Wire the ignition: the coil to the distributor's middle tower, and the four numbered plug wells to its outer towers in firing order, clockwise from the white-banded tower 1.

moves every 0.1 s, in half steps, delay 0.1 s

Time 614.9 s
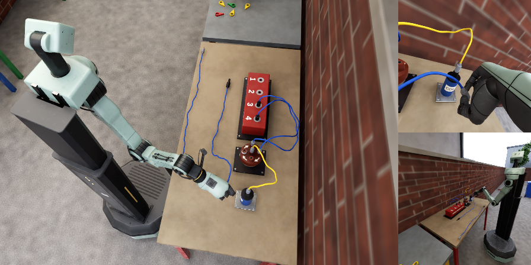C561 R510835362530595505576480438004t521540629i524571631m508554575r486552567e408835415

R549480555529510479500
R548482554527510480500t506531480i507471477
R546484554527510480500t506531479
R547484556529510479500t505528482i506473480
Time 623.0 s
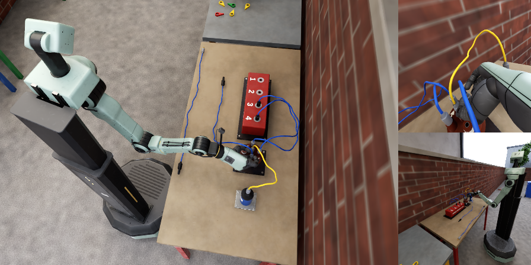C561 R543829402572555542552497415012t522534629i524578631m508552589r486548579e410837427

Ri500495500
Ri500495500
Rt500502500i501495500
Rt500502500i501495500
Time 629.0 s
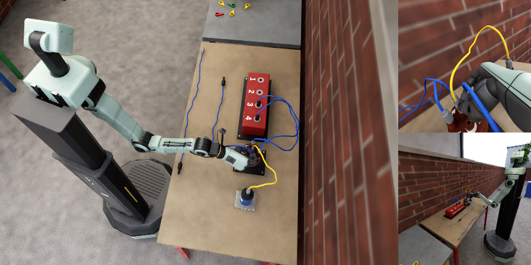C561 R545832403573554542553496415000t525546625i526563627m508554576r486552568e410837428

R488530490
R496532488
R502532490
R501534494
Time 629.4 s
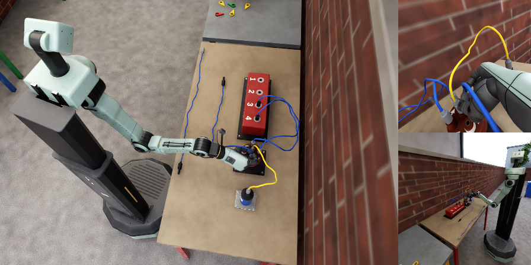C561 R545831403572554543553496415000t525546626i526563627m508554576r486552568e410837427

R498536500
hold
hold
R495514497
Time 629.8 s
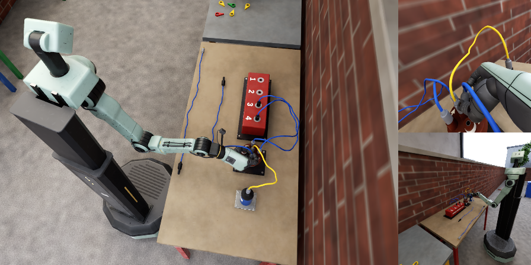C561 R545831403573554542553495415000t525546625i526563627m508554576r486552568e410837427

R493496497
R495496495
Rt503529481i506473480
R495498497
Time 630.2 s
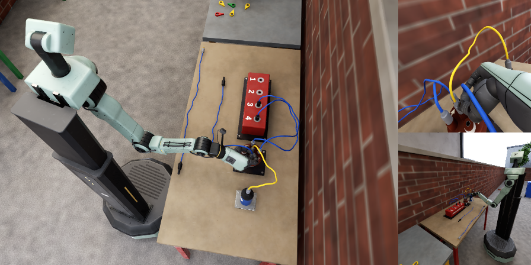C561 R545831403572555543553497415000t524546627i525563629m508554576r486552568e410837427

hold
hold
Rt502520488i504482487m500499503r500498502
Rt499503498i500501498m500500507r500497508
Rt498489501i498515501m500497510r500498507
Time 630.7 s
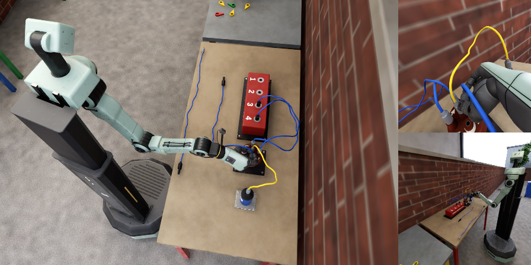C561 R544831403572554543553497415000t524545627i525564629m508553577r486551569e410837427

Rt498486502i497517502m500500510r500497508
Rt499485503i498517502r500499506
Rt500493501i499506501m500500503
Rt500499500m500500502
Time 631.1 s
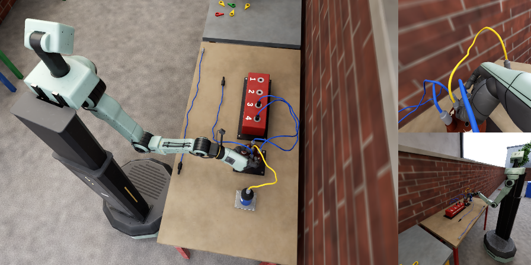C561 R544830402572554543553497415017t522531629i523582630m508553588r486548579e409837427

R498500500i500498500m500500501
R489496494t500502500
R480492485i500499500
R479484471497494492500
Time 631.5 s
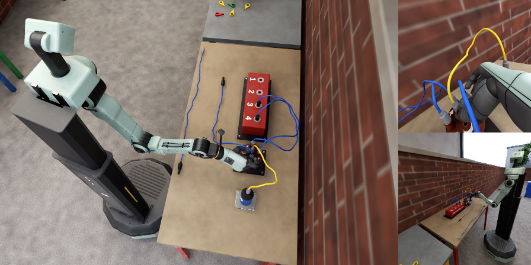C561 R543830401572554543553497415015t522532629i523581631m508552590r486548580e409838427

R482474458494488485500
R468468446489486479500
R445466443484484474500
R420472467480486475500
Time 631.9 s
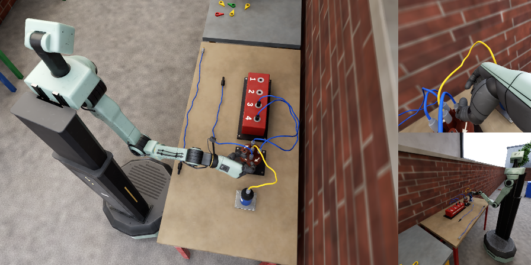C561 R538825393574550546558487420015t522533629i523580631m508552590r486548580e405839424

R405480502478488475500
R407494540479492479500
R419504569480496485500
R434510587482498490500
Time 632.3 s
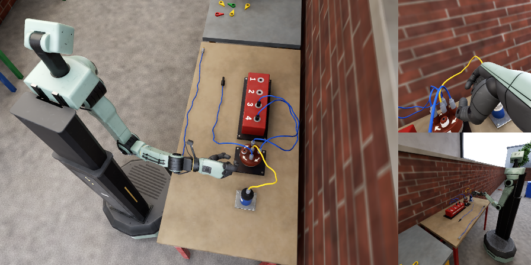C561 R517820394579543544560462430015t522533629i523580631m508552590r486548580e389844429

R443512595485500494500
R452514600485498496500
R459512603484498500500
R465510602482496505500
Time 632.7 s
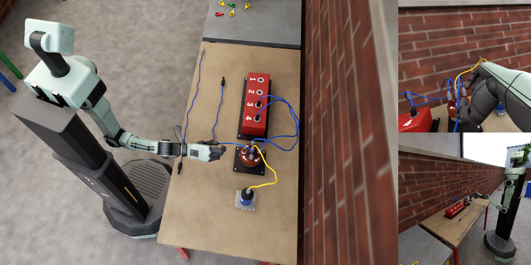C561 R505823414581546538558451435015t522533629i523580631m508552590r486548580e369846441

R468508600481496505500
R474508597481496507500
R477508592481494509500
R479506588483494511500
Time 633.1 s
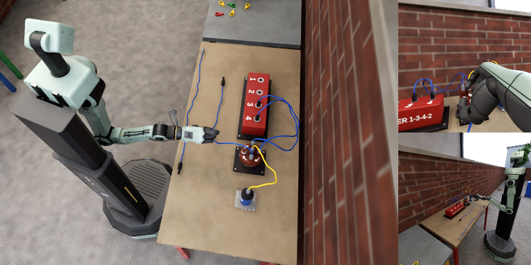C561 R498825435578555532562444444015t522533629i523580631m508552590r486548580e356844443

R483506587483494511500
R485504587483494511500
R485504587482494515500
R485504589482494515500
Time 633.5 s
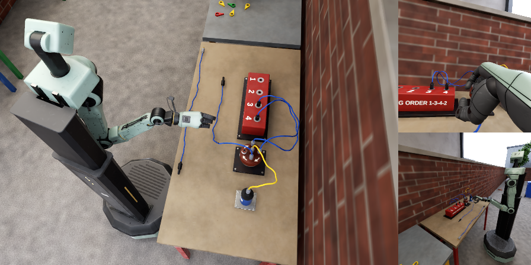C561 R494827454572565526568443454015t522533629i523580631m508552590r486548580e353844438

R487504591482494515500
R488506595483494519500
R493508600483492521500
R495510606483490523500
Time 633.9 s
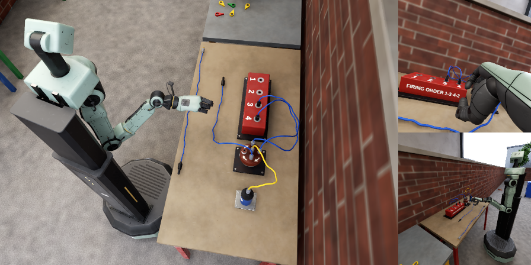C561 R490828474562576518576446464015t522533629i523580631m508552590r486548580e363845436

R500514607484490527500
R506520606486490530500
R515526603490490530500
R523532600496490531500
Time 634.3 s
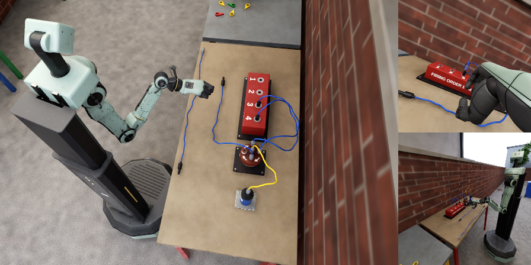C561 R490832498545588512588459475015t522533629i523580631m508552590r486548580e380845447

R532538594501490532500
R541546585504490530500
R551554573508490529500
R560558564512490527500
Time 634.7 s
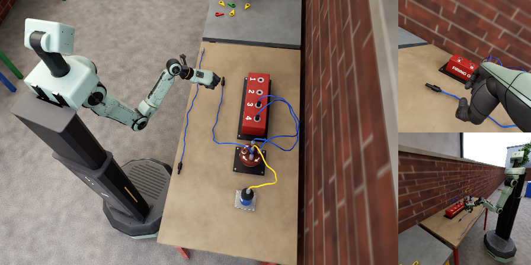C561 R497842518523596515596480482015t522533629i523580631m508552590r486548580e396840462

R566558549513492520500
R565554531512496514500
R557544516509498509500
R543530504507498503500
